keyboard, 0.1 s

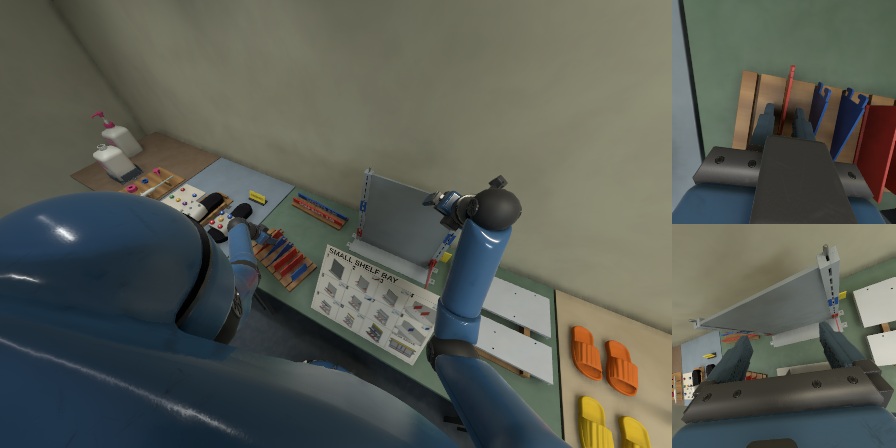R 295 466 410, 8 76 64, 80 33 -49, 94. L -308 881 603, 30 88 36, 73 2 -68, 28. Base. Camera 926, 0 79 62, 100 0 0

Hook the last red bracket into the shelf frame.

L> x28
